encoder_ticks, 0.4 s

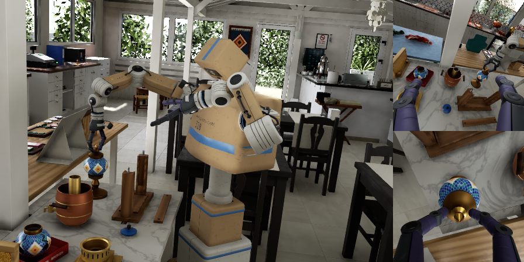R joints 117 46 -133 79 -70 22 86, 431 -449 240, 0 0 -100, 83 56 0, 35, tips 0 -26 146, 0 25 146. L joints 90 52 -35 142 -75 -2 -112, 377 122 530, 58 -71 -40, -61 -71 35, 126, tips 0 75 146, 0 -74 147. Torso joints 543. Base. Camera 977 1363 792, -51 -83 -22, -86 50 8
3375,2571,540,2946,1248,2294,3029,35,0,-26,146,0,25,146,3073,2634,1652,3666,1198,2023,775,126,0,75,146,0,-74,147,543,0,0,2048

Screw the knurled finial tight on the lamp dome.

3387,2562,509,2948,1271,2309,2444,35,0,-26,146,0,26,146,3070,2635,1652,3667,1199,2022,774,126,0,75,146,0,-74,147,544,0,0,2048
